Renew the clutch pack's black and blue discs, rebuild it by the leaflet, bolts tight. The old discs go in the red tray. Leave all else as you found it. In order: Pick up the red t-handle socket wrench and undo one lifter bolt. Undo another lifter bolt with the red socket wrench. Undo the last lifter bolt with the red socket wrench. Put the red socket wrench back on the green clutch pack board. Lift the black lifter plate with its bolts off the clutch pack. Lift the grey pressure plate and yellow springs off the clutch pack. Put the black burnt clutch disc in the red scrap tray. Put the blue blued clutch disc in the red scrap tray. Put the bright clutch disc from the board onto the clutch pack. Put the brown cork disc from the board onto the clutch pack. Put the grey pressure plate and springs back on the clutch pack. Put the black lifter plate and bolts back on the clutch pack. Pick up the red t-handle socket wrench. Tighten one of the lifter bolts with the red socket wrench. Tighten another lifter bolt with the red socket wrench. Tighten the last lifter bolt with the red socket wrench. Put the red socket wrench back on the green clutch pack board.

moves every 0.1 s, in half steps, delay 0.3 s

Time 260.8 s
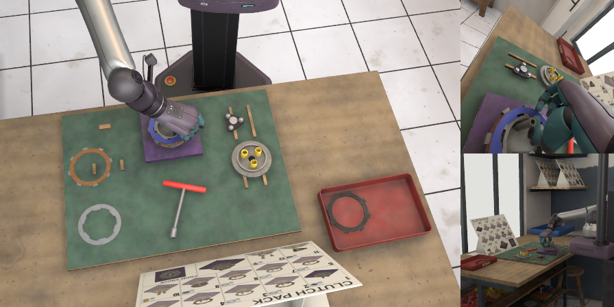C565 R483768392505600499599495486002t518533606i519557608m507545563r490542557l478541551e418698471

R500484503
R502472501
R502462501
R502454501e500482506
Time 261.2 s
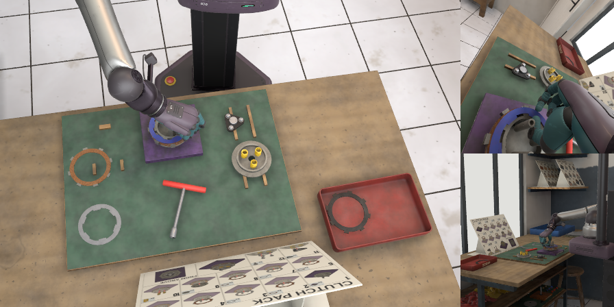C565 R483767393505600499599495486003t518533607i519557608m507545563r490542556l478542551e418698472

R500452503e500484506
R502464501e502488501
hold
hold
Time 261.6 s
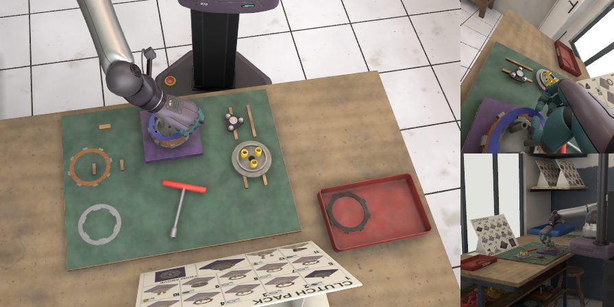C565 R483761393505600499599495486003t518533607i519557608m507545563r490543556l478542551e418695472

R502496501
Rt500508495i501493497r500501500
hold
R503482503
R503454503
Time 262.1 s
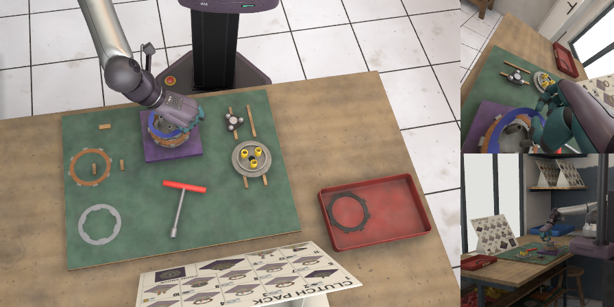C565 R483758392505600499599495486003t518533607i519557608m507545563r490543556l478542551e418693473

R525442492500502500500
R563454472500506500500
R600478453500510500500e534478429
R623494441500514500500e543486411
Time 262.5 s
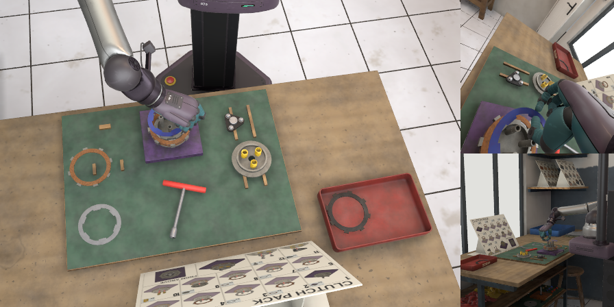C565 R483755392505600499599495486003t518533607i519557608m507545563r490543556l478542551e418692473

R631502440498514499500e550484409
R633504442498514499500e558484405
R633504442498514499500
R632506439498516499500
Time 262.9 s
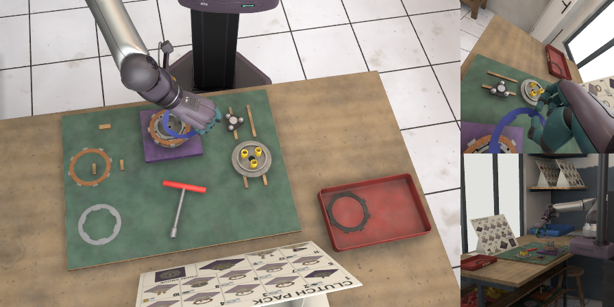C565 R496750386505600499598495482003t518533607i519557608m507545563r490543556l478542551e423688464

R632506439498516499500
R632506439498516499500
R632506439498514499500e595490415
R632504439497514500500e601492420
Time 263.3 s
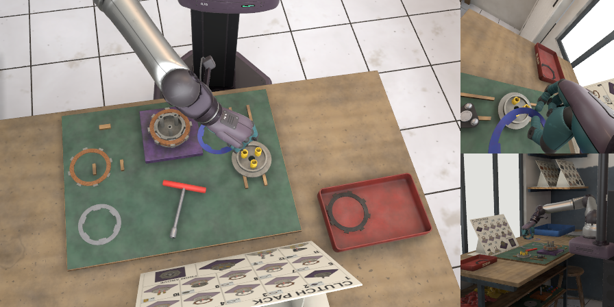C565 R517751376506600499596494474003t518533607i519557608m507545563r490543556l478542551e433684448

R631504437496514499500
R630506439498516499500
R630506439498516499500
R630506439498516499500
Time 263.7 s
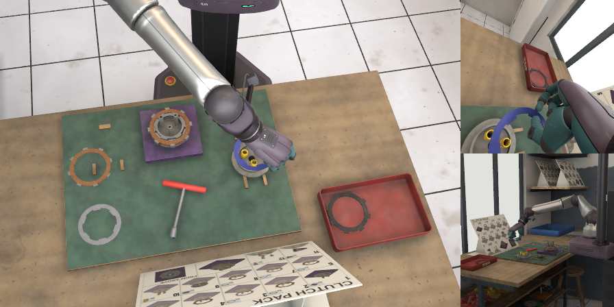C565 R539752365506600499594494466003t518533607i519557608m507545563r490543556l478542551e449682434

R631506437497514500500
R631504437496514499500e631524453
R630506439496514499500
R630506439498516499500
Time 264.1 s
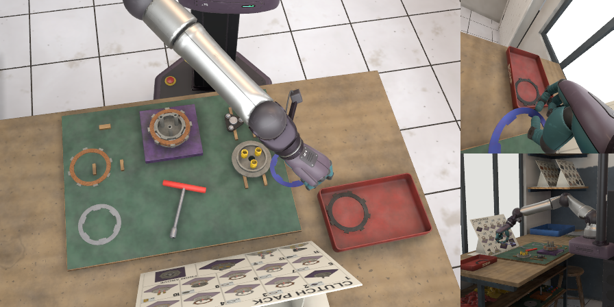C565 R560753355506600498591494458003t518533607i519557608m507545563r490543556l478542551e468682423

R620514444498514499500
R602526453498512499500
R570544467
R537560481497506500500
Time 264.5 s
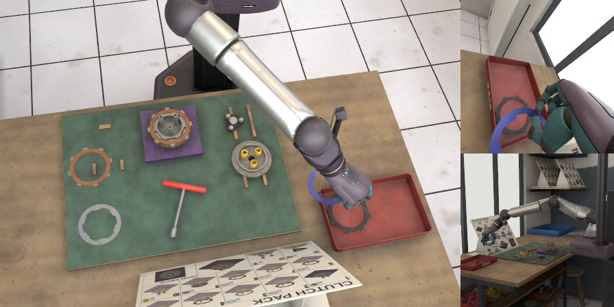C565 R582754345506600497587493451003t518533607i519557608m507545563r490543556l478542551e489686416

R512558492
hold
hold
R499504502
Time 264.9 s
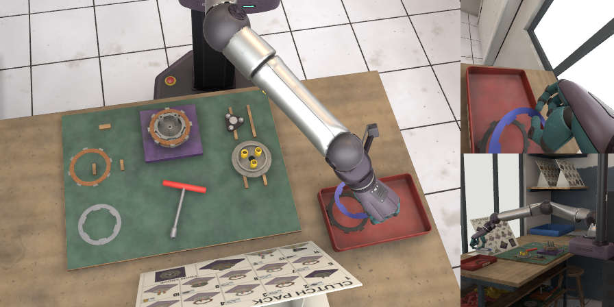C565 R596762338506600496584493447003t518533607i519557608m507545563r490543556l478542551e507695414

hold
hold
hold
hold
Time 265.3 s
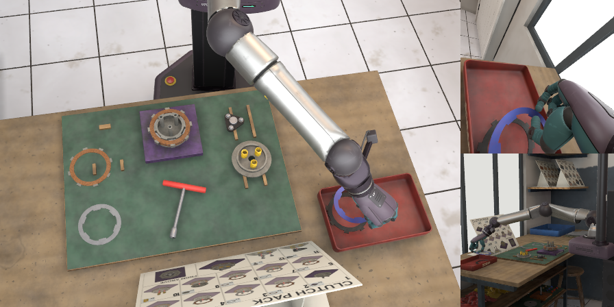C565 R597765338507600496584492446003t518533607i519557608m507545563r490543556l478542551e508696414

R496496502t500508494i500493497
R495494503
hold
hold
hold
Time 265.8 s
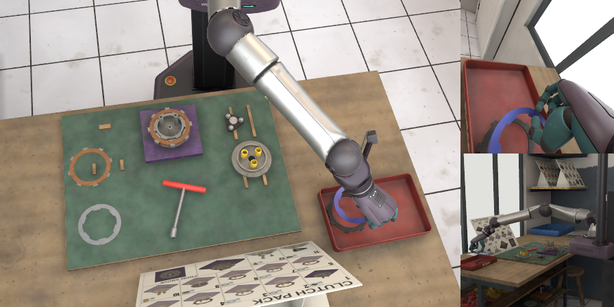C565 R597766338506600495584492446002t518534607i518557609m507545563r490543556l478542551e507696414

Rt501505496i502493496
Rt501503498i501495497
R497502503t500502498i501496497m500500501r500499501l500500501
R497520503m500499502
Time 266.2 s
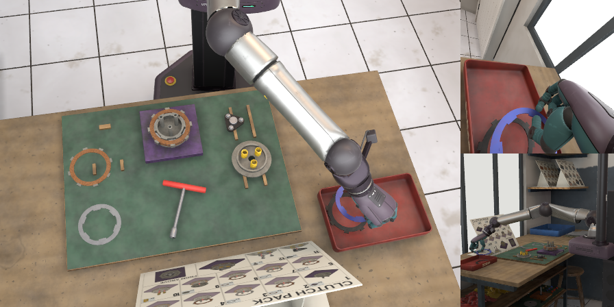C565 R596765338506600495584492446002t517534606i518558610m507545563r490543556l478542551e507695414

R497542503r500499502l501499502
R499556502m500499502
R499560502
R499550502t500502500i500497499m500500501
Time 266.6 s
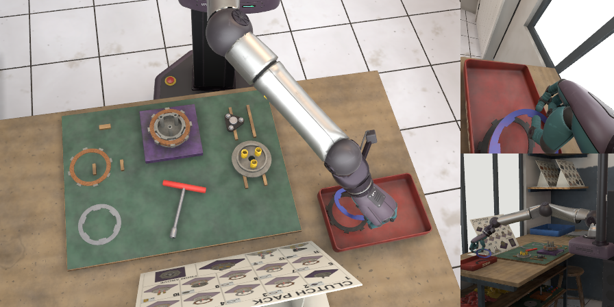C565 R596767338506600495584492446002t518534606i518558609m507544564r490542557l478541552e507697414

R497538503t500502500i500497499m500501500
R497524503t500503502i500497501m500500509r500498508l500499507
R497514503t500503502
Rt500503502l500499505
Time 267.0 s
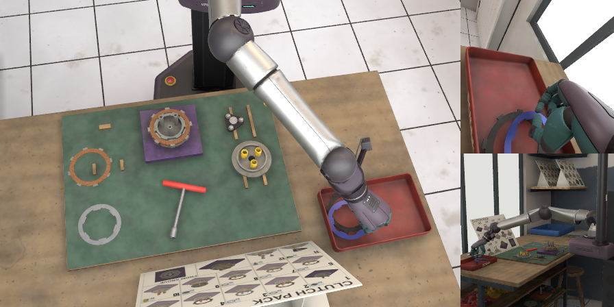C565 R596775338506600496584492446000t518536604i519554607m507544565r490542558l479541553e508701413

Rt500504500
Rt500500499
Rt500500499
Rt500496500i500503499
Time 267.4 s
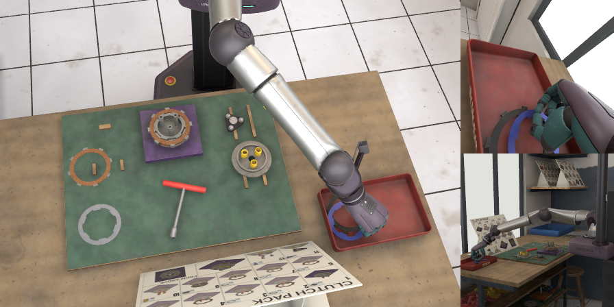C565 R596779338506600496584492446000t518539606i519552608m507543574r490540566l479539559e509703413

Rt500492502i499510500
Rt500490502i498513500
Rt500492501
hold
Rt500498499
hold
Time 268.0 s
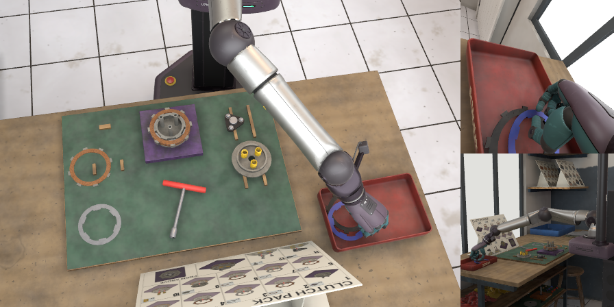C565 R596779338506600495584492446007t517531608i518563608m507544574r490540566l479539559e509704413

Rt500500499
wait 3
R497464503
R497428503
R496382502
R487358503
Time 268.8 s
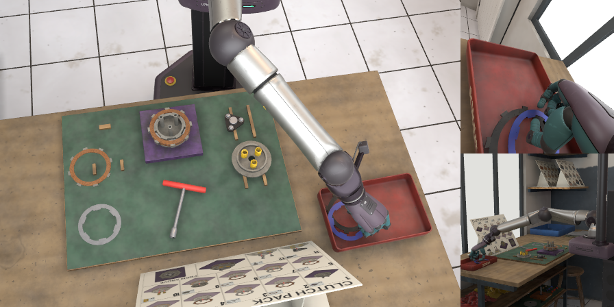C565 R596778338506600496584492446011t517529607i517565608m507544574r490540566l479539559e509703413

R447368498500506500500
R399400493502512501500e419428513
R354442487502518501500
R331472486504522501500
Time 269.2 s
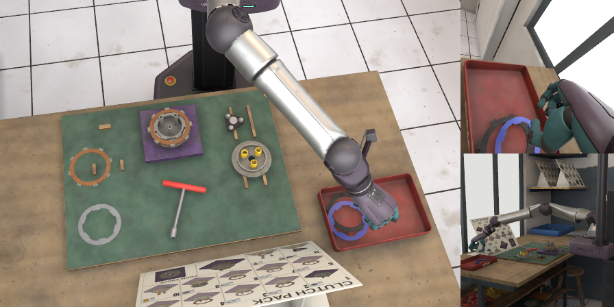C565 R595761338507600495584492446011t517529607i517565608m507544574r490540566l479539559e507694414

R323490484503522500500
R318496486504522501500
R317498485503524503500e391482534
R317498485503524503500
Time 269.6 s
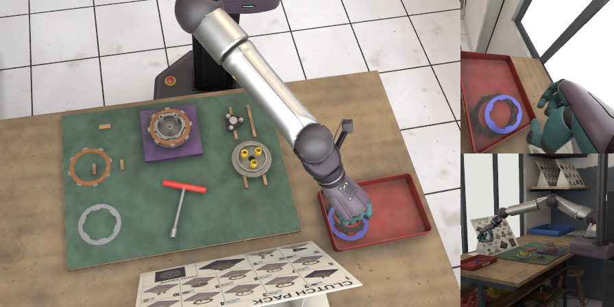C565 R573751335505600495578493438011t517529607i517565608m507544574r490540566l479539559e492682417

R318500486502524501500
R318500486502522501500
R318498486502522501500
R320498485503522503500
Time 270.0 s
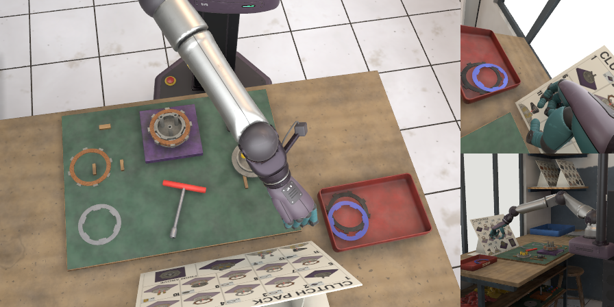C565 R543751333504600496569494428011t517529607i517565608m507544574r490540566l479539559e473678422

R318498483503522503500e429514537
R318498483503524503500e435520534
R317498485502524501500
R318498486502524501500
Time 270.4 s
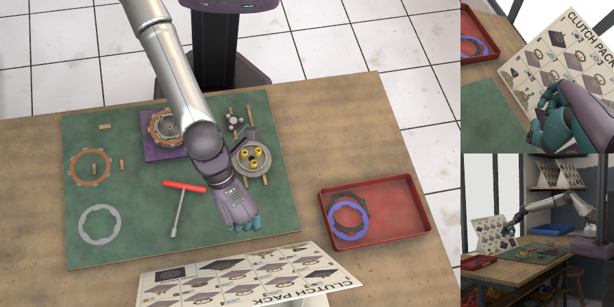C565 R514751330503600497560496420011t517529607i517565608m507544574r490540566l479539559e459677429

R320498485502522501500
R320498485502522501500
R320500485503522503500e474542509
R321500486503524503500e482548500
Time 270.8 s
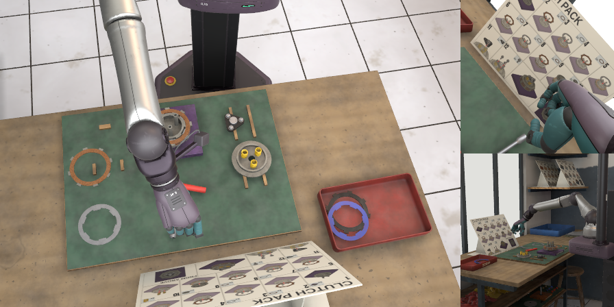C565 R480751326502600498547497412011t517529607i517565608m507544574r490540566l479539559e447681436

R331504486503522503500
R346512488502520501500
R387534491500514503500
R427556496499510502500
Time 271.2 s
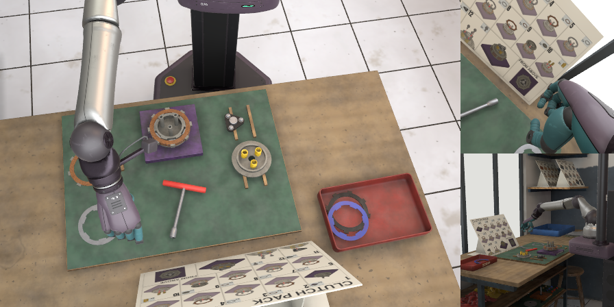C565 R454751324501600499537499407011t517529607i517565608m507544574r490540566l479539559e444686437

R466574500
R484582500
R496584502
R502580501
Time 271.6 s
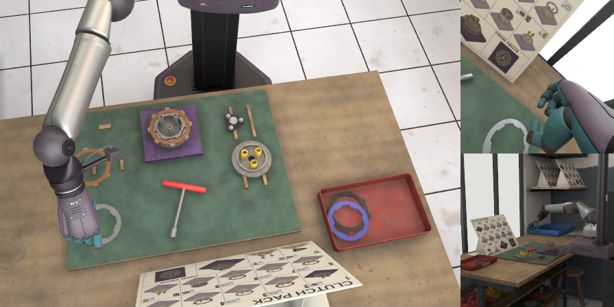C565 R436757322501600499529499404011t517529607i517565608m507544574r490540566l479539559e444695434

R503556503
hold
hold
hold
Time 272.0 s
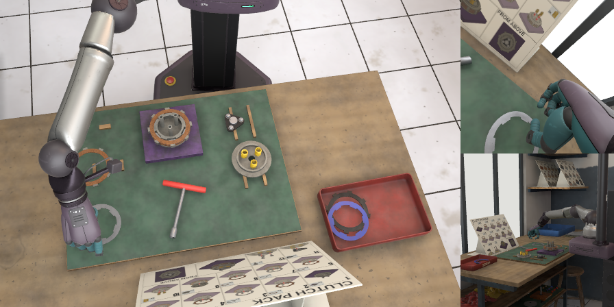C565 R435771322501600499529499404011t517529607i517565608m507544574r490540566l479539559e444703433

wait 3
R503498503
hold
R503498503
R503498503
hold
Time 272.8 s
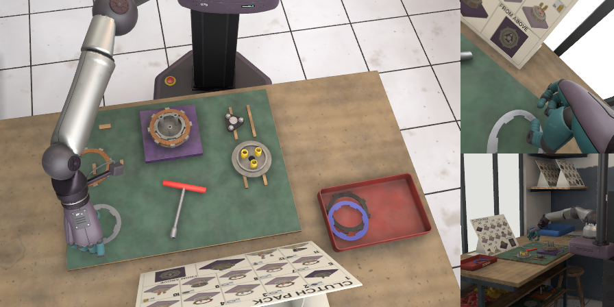C565 R435774322500600499529499404011t517529607i517565608m507544574r490540566l479539559e445705433

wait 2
R500512500
R498524499
R498534499
R500532500
R500526500
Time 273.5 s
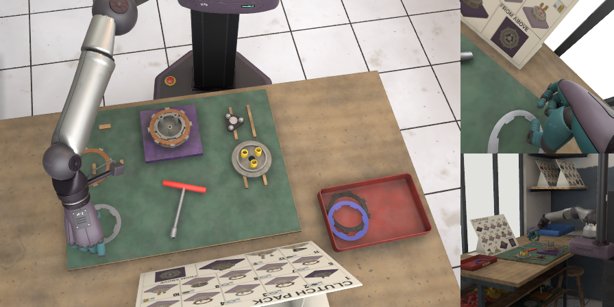C565 R435774322500600499529499404011t517529607i517565608m507544574r490540566l479539559e445705433

R502520501
hold
hold
hold
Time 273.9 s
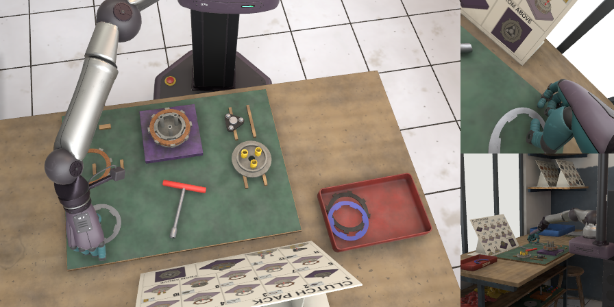C565 R435779322500600499529499404011t517529607i517565608m507544574r490540566l479539559e446709431

Rt500505500i500495500
hold
hold
Ri500495500
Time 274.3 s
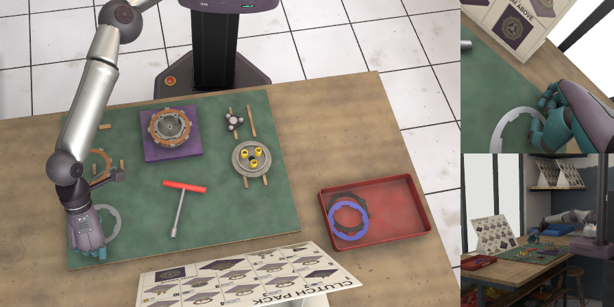C565 R435781321500600499529499404011t517528606i517565608m507544574r490540566l479539559e447710431

hold
Rt500498500i500495500
Rt500497500i500495500
hold
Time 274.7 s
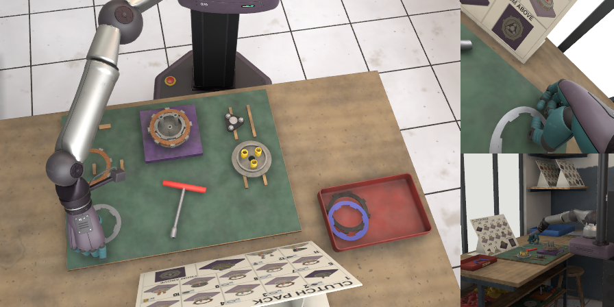C565 R435781321500600499529499404003t517533606i518559608m507544574r490540566l479539559e447710431

Ri500495500
Rt501500500i500499500
Rt501504498i501497498m500500499r500500499
Rt501508497i501495496m500500497r500500497l501500497
Rt500509496i501493495
Rm500500497r500500497
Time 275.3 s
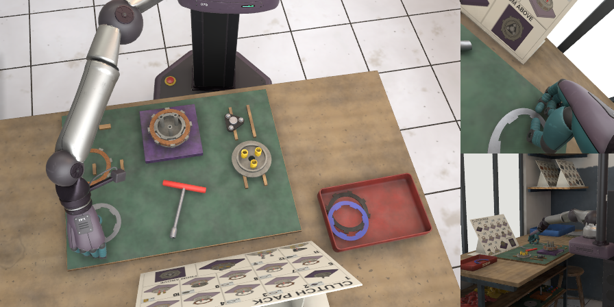C565 R435780321500600499529499404004t517530607i519555608m507544574r490540566l479539559e447710431

Rm500500497r500500497l501500497
Rm500500497r500500497
Rm500500497r500500497
Rt500506496m500500497r500500497l500500498
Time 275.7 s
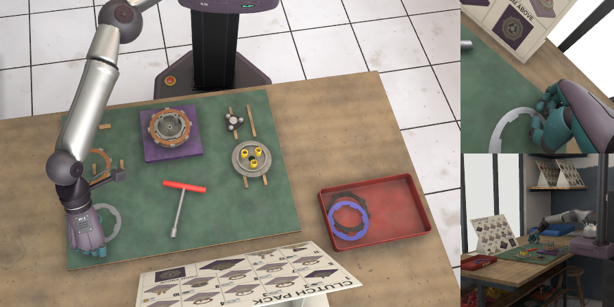C565 R435780322500600499529499404002t518533607i518557608m507544571r490540563l479539557e447710431

hold
Rm500500497r500501498l500501498
hold
Rm500500497r499501499l500501499
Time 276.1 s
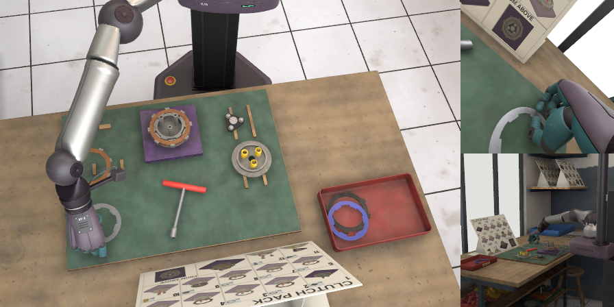C565 R435780322500600499529499404002t518533607i518557608m507544567r491540559l479539553e447710431

hold
Rm500501498r499501499l500501499
hold
R502500501
R502498501r500502499l500501499
R502496501
hold
R503492503
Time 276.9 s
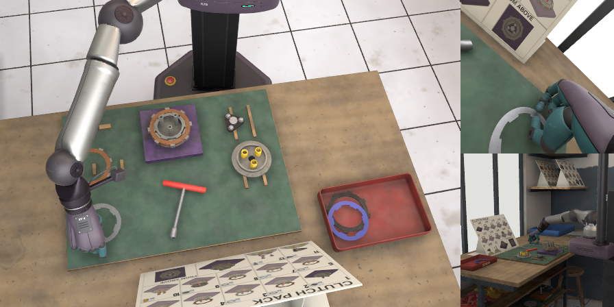C565 R435780322500600499529499404003t518533607i518557608m507545562r490542557l478541551e447710431

R502486504
R500478503
R500474503
R500468503
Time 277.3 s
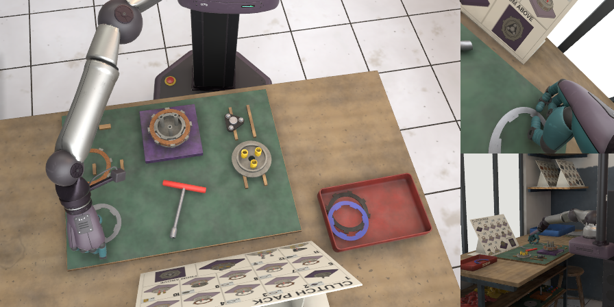C565 R435780321500600499529499404003t518533607i518557608m507545562r490543556l478542551e446709431

R500466503
R500472503
hold
Ri502492497
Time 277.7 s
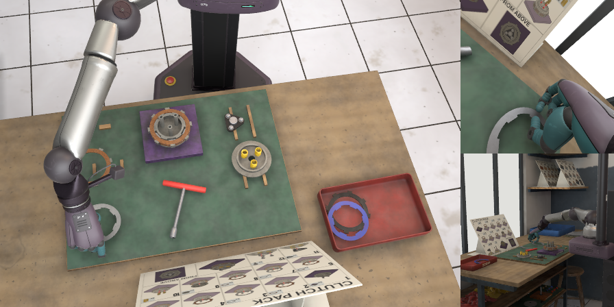C565 R435776322500600499529499404003t518533608i519556607m507545562r490543556l478542551e446707431

hold
hold
R503466503t500508494i500493498
R503434503t501507497i500494498e496470502
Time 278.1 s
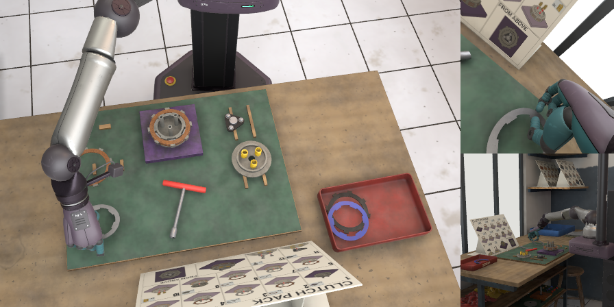C565 R435774322500600499529499404003t518532608i520555607m507545562r490543556l478542551e445705432

R503402505502498501500i500496499e497452510
R506404508t500502503i499502503m499499512r500497510l501497509
R505434507t499503502
Rt500504501
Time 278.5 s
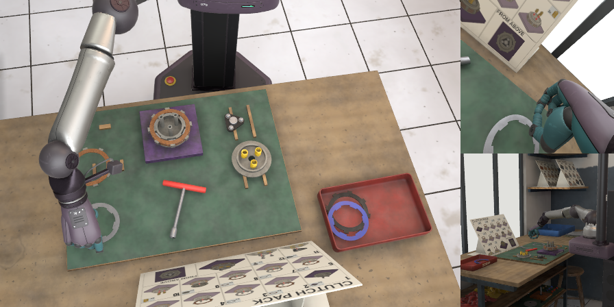C565 R435768322500600499529499404000t518538604i520549605m507545562r490543556l478542551e445703432

Rt500501500i500499500
Rt501502498i501496498m500500499r500501499l500500499
Ri501496498m500500498r500500498l500500498
R502512504500498500500t500500499i500499499r500500498
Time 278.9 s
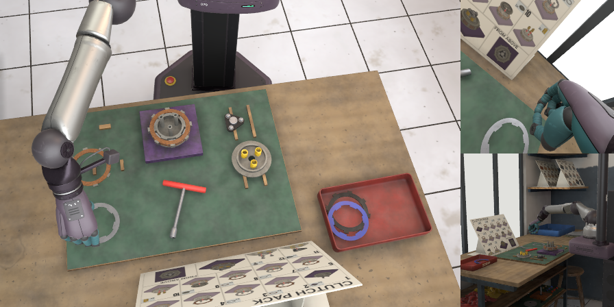C565 R435758322500600500529500404000t517540607i519552608m506544574r490540566l479539559e444697433

R502534504500494500500t500495502i499507500m500500501r500500501l501500500
R500552506500492500500t500491500i498513500m500500502l500500502
R502562504500490500500t500490501i498513500
R500562506500490500500r500500501
R503562505498490499500t500497500
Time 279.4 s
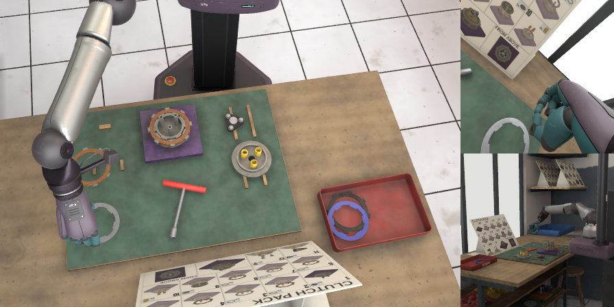C565 R435761322500600500531500405000t517537607i519554607m506544573r490540565l479539558e445699433

R500546506498492499500
R502526504
R500510503
hold
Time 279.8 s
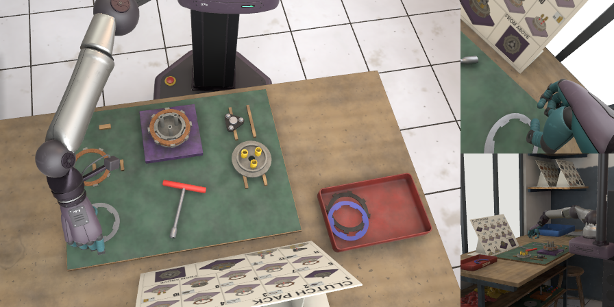C565 R435770323500600500536500407010t517529607i517565608m506544574r490540566l478539560e446705432

hold
hold
R502512501
R502524501
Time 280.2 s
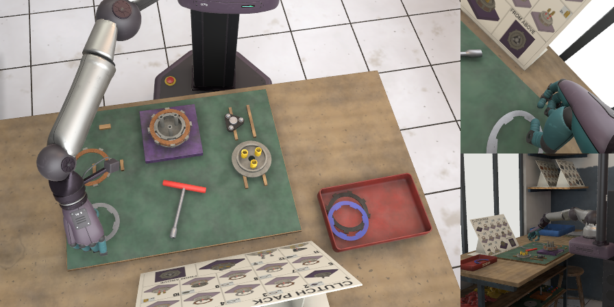C565 R435774323501600500538499407010t517529607i517565608m506544574r490540566l478539560e446707431

R502534501
R502532501
R500526503
R500518503
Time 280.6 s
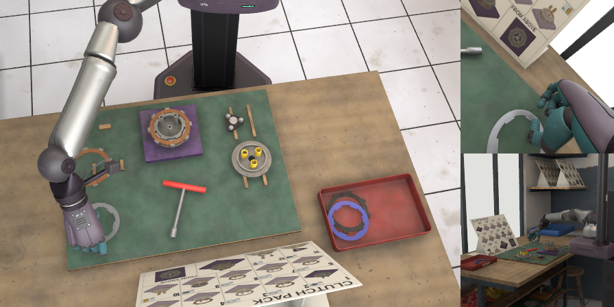C565 R435776323501600500538499407010t517529607i517565608m506544574r490540566l478539560e447709431

R500512503
hold
hold
hold
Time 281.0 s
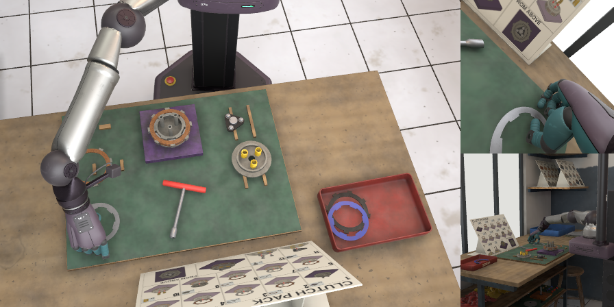C565 R435781323501600500538499407010t517529607i517565608m506544574r490540566l478539560e448712430

hold
Rt500505500i501496501
hold
Ri501495500
Ri500495500
Rt500499500i500495500
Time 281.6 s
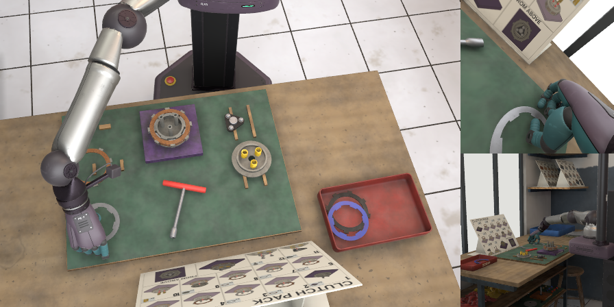C565 R435781323501600499538499407008t518531606i518564608m506544574r490540566l478539560e449713429

Rt500496500i500495500
Ri500495500
Ri501495500
Ri501495500
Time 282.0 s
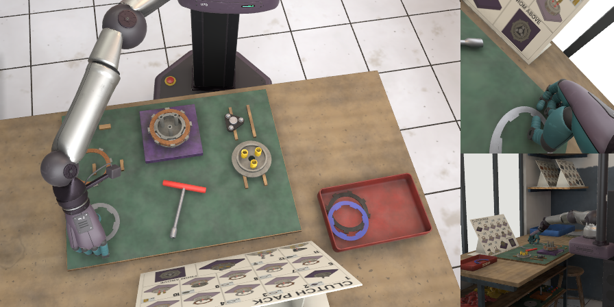C565 R435781322501600499538499407003t517533606i518560608m506544574r490540566l478539560e449713429

Rt500502499i500499499
Rt500506498i500496498m500500498r500500498l501500498
Rt501509497i501494496m500500497r500500497l501500497
Rt501509497m500500497
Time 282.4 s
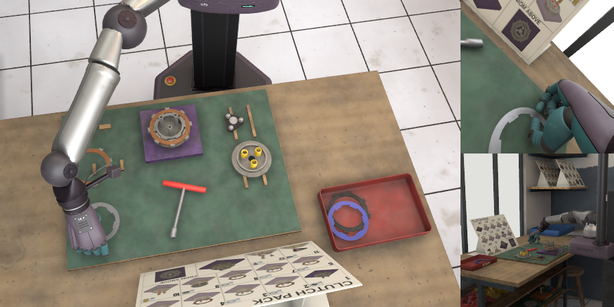C565 R435780322501600499538499407004t517530606i519555608m506544574r490540566l478539560e449713429

Ri502492495m500500497r500500497l501500497
Rt501507496m500500497r500500497
Ri501492496m500500497l501501498
Rm500500497r500500497l500500498
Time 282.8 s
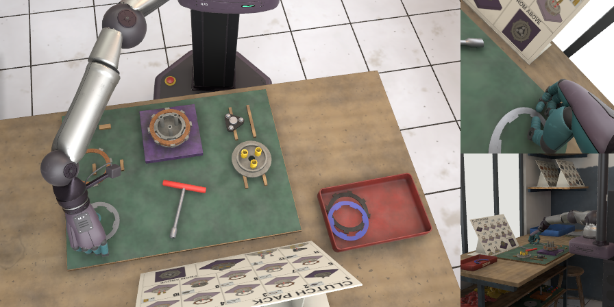C565 R435780323501600499538499407002t518533607i519556608m506544571r490540563l479539557e449712430

hold
Rm500500497r500501497l500500498
hold
Rm500500497r500501498l500501498
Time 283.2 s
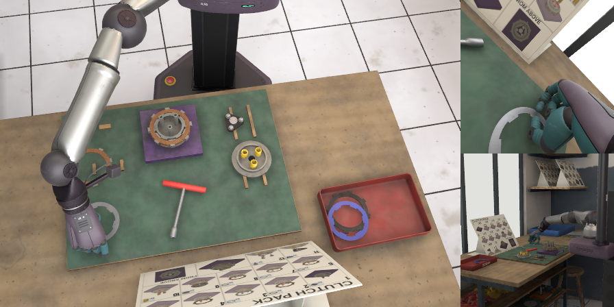C565 R435780323501600499538499407002t518533607i519557608m506544568r490540560l479540554e449712430

hold
hold
Rm500501499r499501499l500501499
R502500501
R502498501
